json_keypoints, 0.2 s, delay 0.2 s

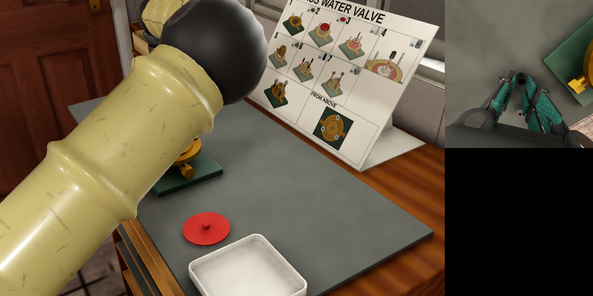R 799 112 923, 0 0 -100, -98 -18 0, 22. Camera 197 -589 1405, 63 57 -53, 65 -76 -5
{"arm": {"points": [799.0, 111.8, 1043.3, 820.1, 116.0, 923.4, 778.4, 108.5, 923.3]}}

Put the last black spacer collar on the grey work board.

{"arm": {"points": [799.0, 111.4, 1046.7, 820.0, 115.8, 926.8, 778.4, 108.3, 926.7]}}
